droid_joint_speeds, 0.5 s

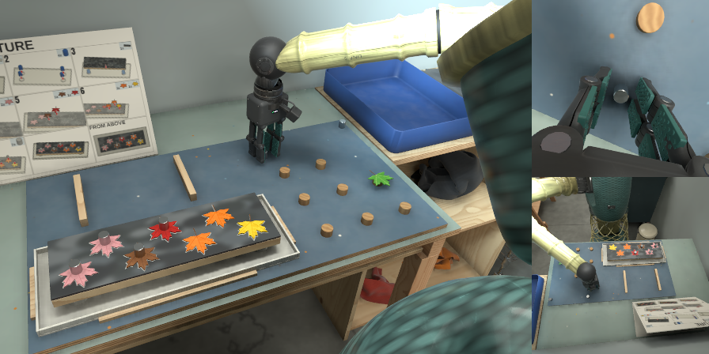R joints 119 36 55 94 112 71 -144, 804 -183 38, 2 0 -100, -20 98 0, 34. Torso joints 483. Camera 26 230 649, 69 -37 -62, -44 -89 4

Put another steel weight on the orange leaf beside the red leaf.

[0.00, 0.00, 0.00, 0.00, 0.00, 0.00, 0.00, 0.92, 0.000]
